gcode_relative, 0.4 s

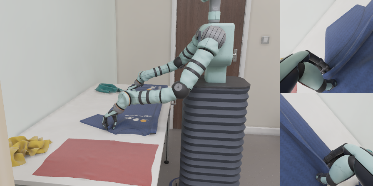R 546 -323 814, 1 1 -100, 100 -1 1, 18, tips 12 22 104, 18 52 106, 4 53 105. L 549 282 814, 1 0 -100, -100 1 -1, 15, tips 13 -23 104, 18 -50 106, 4 -50 105. Base. Camera 186 1578 1359, 15 -96 -25, -99 -15 0

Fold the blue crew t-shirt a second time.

T1 G91 G1 X-5.2 Y-0.2 Z0.3 A0.0 B0.0 C0.0 S3.5
T1 M100 (thumb) -0.2 5.9 0.4
T1 M100 (index) 0.1 -6.8 0.3
T1 M100 (middle) 0.0 -5.9 0.5
T2 G91 G1 X-4.6 Y-0.3 Z-0.2 A0.0 B0.0 C0.0 S0.0
T2 M100 (thumb) 0.1 -5.3 0.1
T2 M100 (index) 0.1 7.8 -1.0
T2 M100 (middle) 0.0 5.8 0.2
